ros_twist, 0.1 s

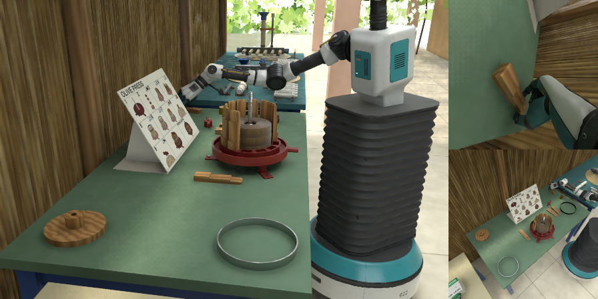R 624 -645 14, 34 -51 -79, 83 56 0, 26, tips 15 18 124, 15 75 125, 7 43 74, -10 40 66, -21 39 60. Base. Camera 1324 1221 560, -42 -83 -36, -89 45 0

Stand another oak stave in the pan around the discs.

twist: {linear: {x: 0.000, y: 0.000, z: 0.000}, angular: {x: 0.00, y: 0.00, z: 0.00}}
gripper: {position: 0.019}
thumb: {thumb_x: 0.000, thumb_y: 0.025, thumb_z: 0.000}
index: {index_x: 0.000, index_y: -0.020, index_z: 0.000}
middle: {middle_x: 0.000, middle_y: 0.000, middle_z: 0.000}
ring: {ring_x: 0.000, ring_y: 0.000, ring_z: 0.000}
little: {little_x: 0.000, little_y: 0.000, little_z: 0.000}
cmd_vel: {linear: {x: 0.000, y: 0.000}, angular: {z: 0.00}}
